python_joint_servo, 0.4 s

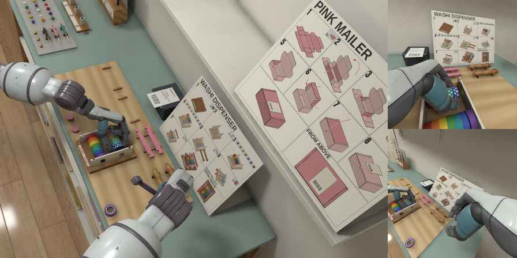R joints 110 68 -86 95 104 -53 5, 755 -346 295, -12 29 -95, 92 40 0, 26, tips 21 35 153, 30 81 155, 6 81 155. L joints 59 35 -50 101 38 -49 64, 755 16 55, 2 -60 -80, -100 -3 0, 20, tips 23 -30 153, 23 -85 155, 9 -56 78. Torso joints 476. Base. Camera 403 -839 1388, 39 48 -79, 88 -45 16
right.servo_j([1.924, 1.186, -1.505, 1.656, 1.824, -0.922, 0.079])
right.gripper.move(0.026)
right.move_thumb(0.021, 0.035, 0.153)
right.move_index(0.030, 0.081, 0.155)
right.move_middle(0.006, 0.081, 0.155)
left.servo_j([1.022, 0.615, -0.870, 1.764, 0.670, -0.849, 1.121])
left.gripper.move(0.020)
left.move_thumb(0.023, -0.030, 0.153)
left.move_index(0.023, -0.085, 0.155)
left.move_middle(0.009, -0.056, 0.078)
torso.move(0.476)
base.move(0.000, 0.000, 0.000)

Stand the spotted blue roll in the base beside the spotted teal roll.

right.move_middle(0.006, 0.082, 0.155)
left.servo_j([1.021, 0.615, -0.870, 1.763, 0.669, -0.848, 1.120])
left.gripper.move(0.019)
left.move_thumb(0.023, -0.029, 0.153)
left.move_index(0.023, -0.086, 0.155)
